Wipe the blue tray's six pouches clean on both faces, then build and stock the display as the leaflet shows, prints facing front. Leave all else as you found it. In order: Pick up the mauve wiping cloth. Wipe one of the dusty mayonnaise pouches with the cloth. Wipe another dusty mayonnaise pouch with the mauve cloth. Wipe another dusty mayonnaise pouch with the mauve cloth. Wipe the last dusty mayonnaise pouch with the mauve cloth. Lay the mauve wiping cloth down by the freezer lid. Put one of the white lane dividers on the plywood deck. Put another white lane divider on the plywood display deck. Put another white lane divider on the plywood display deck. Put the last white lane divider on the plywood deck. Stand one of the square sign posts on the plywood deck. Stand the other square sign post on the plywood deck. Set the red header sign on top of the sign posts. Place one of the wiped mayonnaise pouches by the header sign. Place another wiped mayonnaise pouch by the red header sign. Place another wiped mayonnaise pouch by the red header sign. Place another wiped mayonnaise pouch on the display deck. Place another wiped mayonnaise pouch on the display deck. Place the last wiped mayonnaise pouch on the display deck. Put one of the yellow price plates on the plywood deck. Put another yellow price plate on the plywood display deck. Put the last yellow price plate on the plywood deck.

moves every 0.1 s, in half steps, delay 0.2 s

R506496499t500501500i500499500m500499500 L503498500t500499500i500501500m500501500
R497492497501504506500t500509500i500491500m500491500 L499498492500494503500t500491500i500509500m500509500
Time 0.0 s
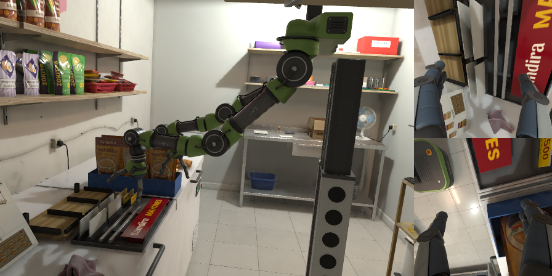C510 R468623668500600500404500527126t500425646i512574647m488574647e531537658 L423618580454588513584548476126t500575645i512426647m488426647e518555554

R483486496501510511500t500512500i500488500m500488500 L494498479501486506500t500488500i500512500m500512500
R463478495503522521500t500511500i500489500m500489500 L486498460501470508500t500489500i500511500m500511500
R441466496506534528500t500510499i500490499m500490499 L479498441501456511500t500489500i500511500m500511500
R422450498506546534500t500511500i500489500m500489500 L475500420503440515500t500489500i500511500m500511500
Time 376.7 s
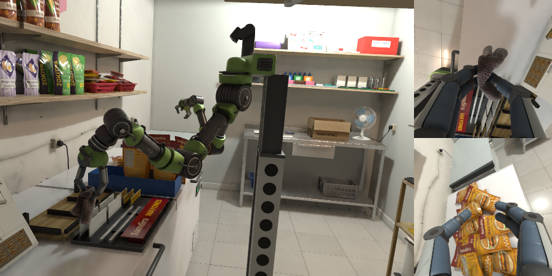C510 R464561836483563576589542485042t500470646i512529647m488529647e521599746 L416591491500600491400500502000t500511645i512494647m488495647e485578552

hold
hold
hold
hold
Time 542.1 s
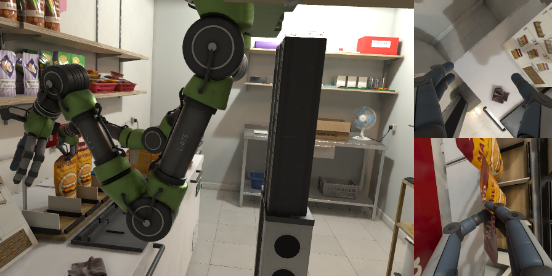C510 R350592608474587541594533489000t500504639i512512651m488511650e462556553 L400557430471593476438501579102t500561645i512441647m488441647e478575424

hold
hold
hold
hold
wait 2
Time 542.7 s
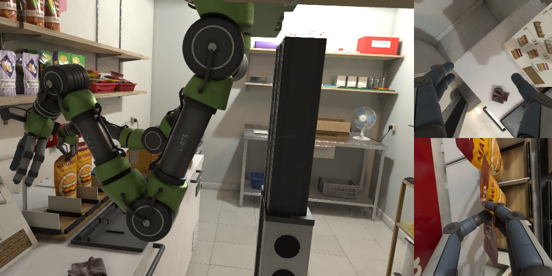C510 R350592608474587541594533489000t500505638i512512651m488512650e462556553 L400557430471593476438501579102t500561645i512441647m488441647e478575424

hold
hold
hold
hold
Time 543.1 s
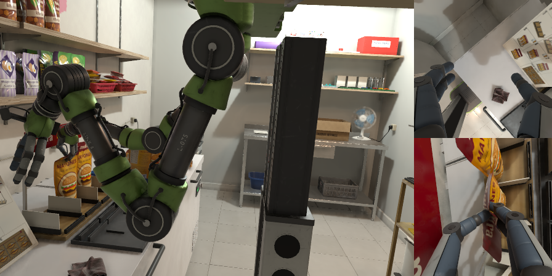C510 R350592608474587541594533489000t500504640i512511651m488514650e462556553 L400557430471593476438501579102t500561645i512441647m488441647e478575424

hold
hold
Rt500513493
Ri500476488
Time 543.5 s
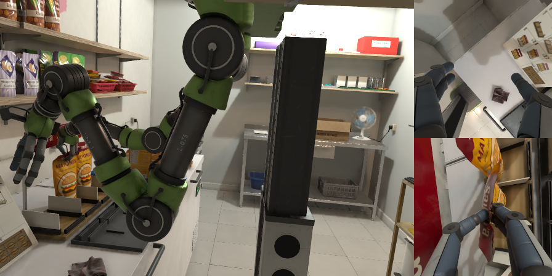C510 R350592608474587541594533489000t500500642i512509650m488512650e462556553 L400557430471593476438501579102t500561645i512441647m488441647e478575424

Rt500518490
hold
Rm500481491
hold
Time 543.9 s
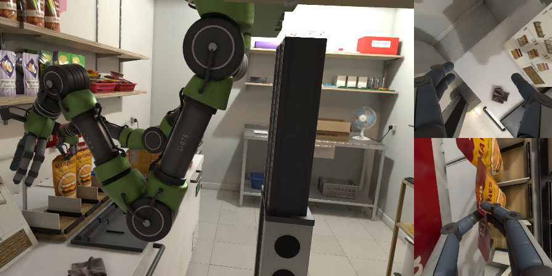C510 R350592608474587541594533489000t500494645i512505648m488508647e462556553 L400557430471593476438501579102t500561645i512441647m488441647e478575424

hold
hold
R503504500t500521488i500482490m500484492
Rt500511493i500493495m500495497
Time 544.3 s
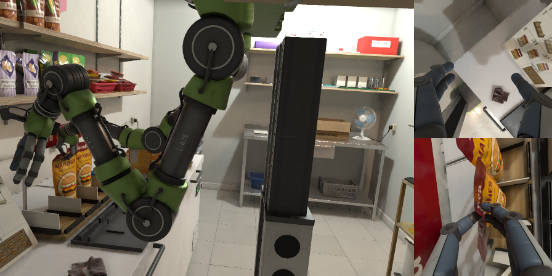C510 R350592608474587541594533489000t500492647i512504648m488505646e462556553 L400557430471593476438501579102t500561645i512441647m488441647e478575424

Rt500493498i500510498m500511500
Rt500483499i500515498m500518500
Rt500480500i500519499m500519500
Rt500482501m500513501
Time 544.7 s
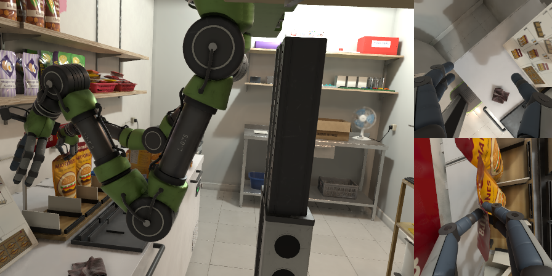C510 R350592608474587541594533489001t500490644i512508646m488509646e462556553 L400557430471593476438501579102t500561645i512441647m488441647e478575424

Rt500493500i500508500
R501496498t500499500
Rt500502500
hold
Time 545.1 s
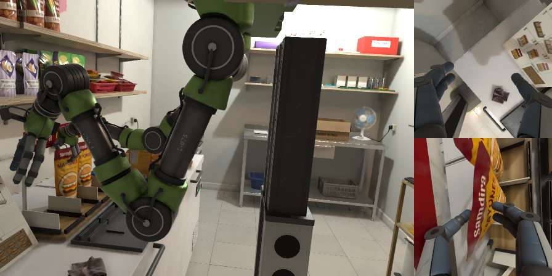C510 R350593608474587541594533489036t500471645i512525646m488525647e463556553 L400557430471593476438501579102t500561645i512441647m488441647e478575424

hold
hold
hold
hold
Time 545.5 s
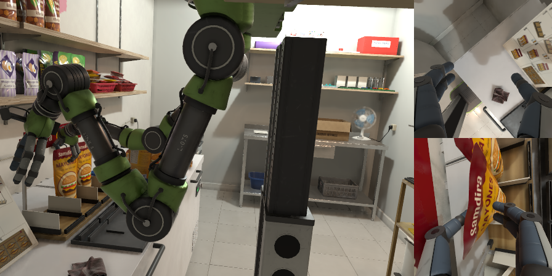C510 R350592608474587541594533489035t500473645i512525646m488525647e462556553 L400557430471593476438501579102t500561645i512441647m488441647e478575424

R502498501
hold
hold
hold
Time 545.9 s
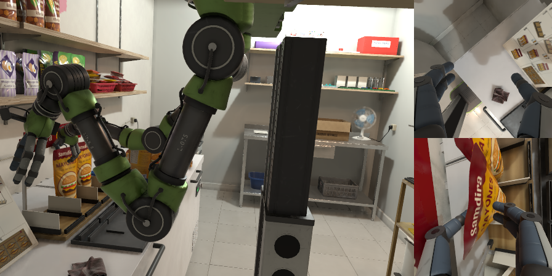C510 R350593608474587541594533489035t500473645i512525646m488525647e462556553 L400557430471593476438501579102t500561645i512441647m488441647e478575424

R503498500
hold
hold
hold
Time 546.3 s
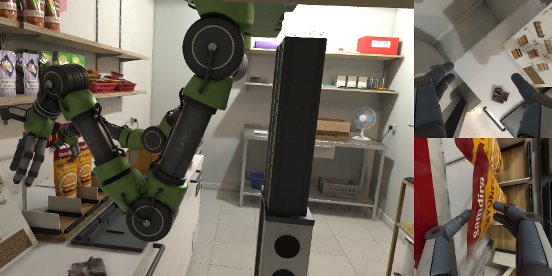C510 R350593608474587541594533489035t500473645i512525646m488525647e462556553 L400557430471593476438501579102t500561645i512441647m488441647e478575424

hold
hold
hold
hold
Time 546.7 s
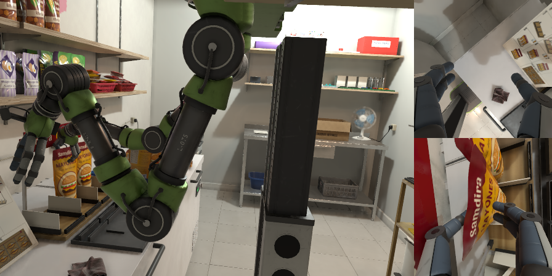C510 R350593608474587541594533489035t500473645i512525646m488525647e462556553 L400557430471593476438501579102t500561645i512441647m488441647e478575424

hold
hold
R503476497 L500504526500512500500t500491501i500507500m500507500
R503452497 L495508556498524499500t500487501i500512500m500511500
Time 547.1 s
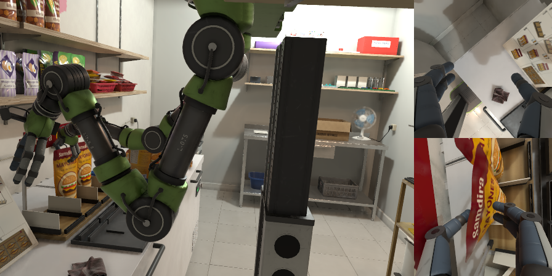C510 R350593608474587541594533489035t500473645i512525646m488525647e462556553 L400557430471593476438501579102t500561645i512441647m488441647e478575424

R506428492 L493514590497540497500t500487500i500512500m500511500
R511416486 L494516611496548499500t500489500i500512500m500511500
R519406474 L498520625496554499500t500489500i500512500m500511500
R528398466 L504520630497554497500t500488500i500512500m500512500
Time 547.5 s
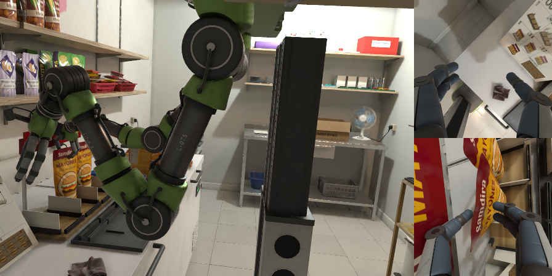C510 R350585608474587541594533489035t500473645i512525646m488525647e462555553 L398559440468593479450502587080t500548646i512452647m488451647e477574427

R540396473503500500500 L512520630497554497500t500488500i500512500m500512500
R554400490504498501500 L518518629498554499500t500499500i500501500m500501500
R569410520510496503500 L525518627500554500500t500493498i500506499m500506499
R584422543513496506500 L532518628500554500500t500496500i500503500m500504500
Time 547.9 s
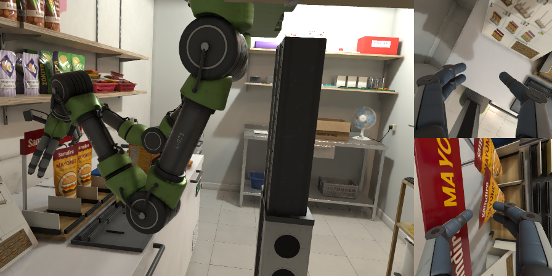C510 R356567603473587542593534490035t500473645i512525646m488525647e463557551 L399563464464593488483506598053t500535646i512466647m488465647e477574433

R594430556518494507500 L539520626501552498500t500494499i500505499m500505499
R598432557519494508500 L545518625501552498500t500487497i500511498m500511498
R602432553521492507500 L550518622501550498500t500498500i500502500m500502500
R604432547523492506500 L555518618503550500500t500503501
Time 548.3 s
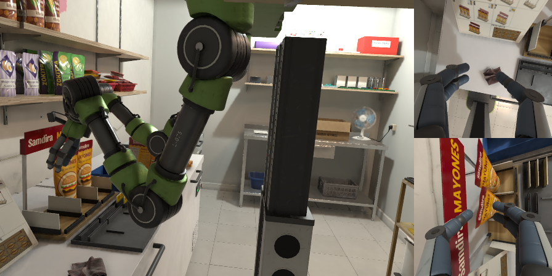C510 R370554612468582548592538496035t500473645i512525646m488525647e471562554 L405566486462593499513506599041t500529644i512471646m488470646e478573438

R607430537523492506500 L562518613503548500500
R608430529526494506500 L567518610503548500500t500504501
R606430522526494506500 L571518605504548498500
R601436516525494505500 L572516598504544498500
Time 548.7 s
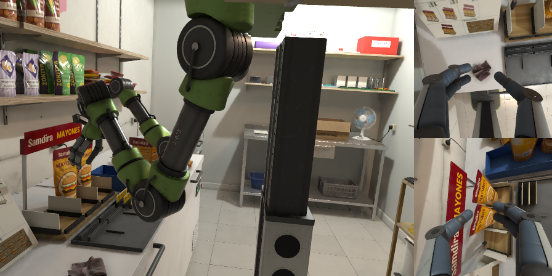C510 R385544619463575556591541504035t500473645i512525646m488525647e480566555 L413569504464593509537506593043t500531645i512471646m488471646e479572443

R585446510520496504500 L563512581504538498500
R563460505516496503500 L548508561503528500500
R538476501510498500500 L529504534
L514502514501508498500
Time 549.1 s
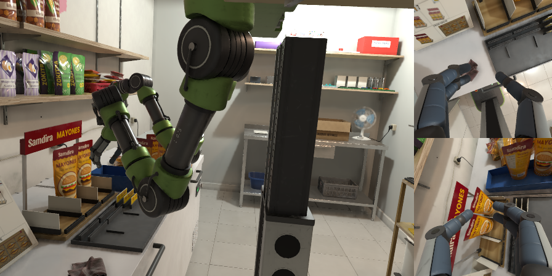C510 R401534622459565564589543513035t500473645i512525646m488525647e487570555 L424572520468593518559505581044t500531646i512471646m488470646e481571448

hold
hold
hold
hold
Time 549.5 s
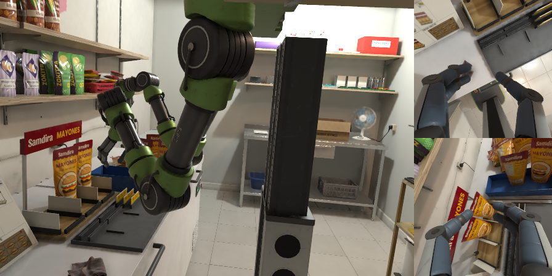C510 R404532622459563566589543515035t500473645i512525646m488525647e488570555 L426572524469593521563504578044t500531646i512471646m488470646e481571448

hold
L502498494
hold
hold
hold
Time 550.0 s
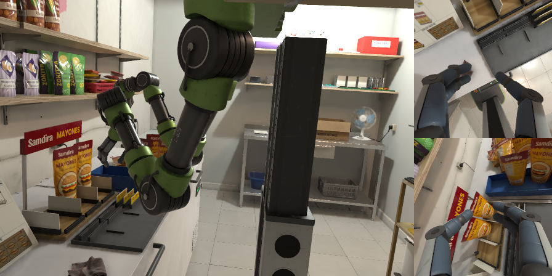C510 R404532622459563566589543515035t500473645i512525646m488525647e488570555 L427572523469593521563504578044t500531646i512471646m488470646e481571448

hold
L503498497
B500499500
B500495500
B500490500
B500485500
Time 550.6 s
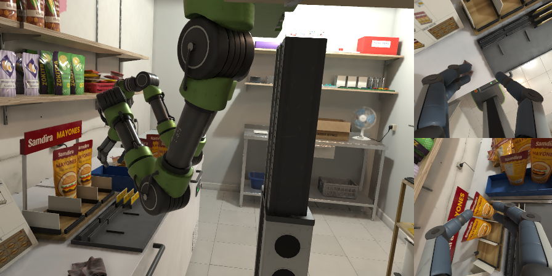C510 R404532622459563566589543515035t500473645i512525646m488525647e488570556 L427572523469593521563504578044t500531646i512471646m488470646e481571449

B500480500
B500476500
B500472500
B500468500
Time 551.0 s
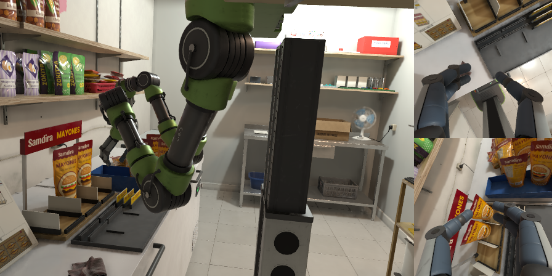C510 R405532629459563566589542515035t500473645i512525646m488525647e489570564 L427572530469593521563503578044t500531646i512471646m488470646e482571457

B500464500
B500460500
B500457500
B500454500
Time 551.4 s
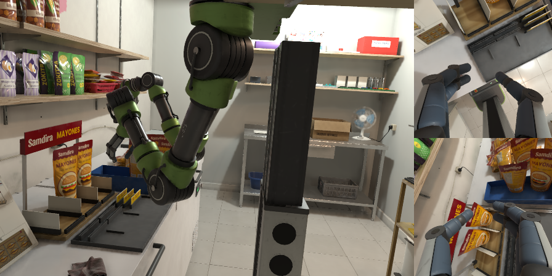C510 R406532644459563566589543515035t500473645i512525646m488525647e491570579 L429572545469593521563504578044t500531646i512471646m488470646e484571472

B500451500
B500447500
B500445499
R503498500 B500443499
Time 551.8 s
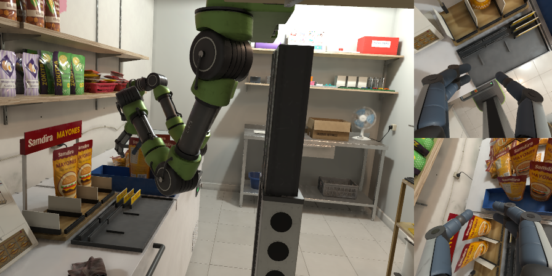C510 R409532664459563566589543515035t500473645i512525646m488525647e493570600 L432572565469593521563504578044t500531646i512471646m488470646e486571493

B500441500
B500439500
B500437500
B501436500
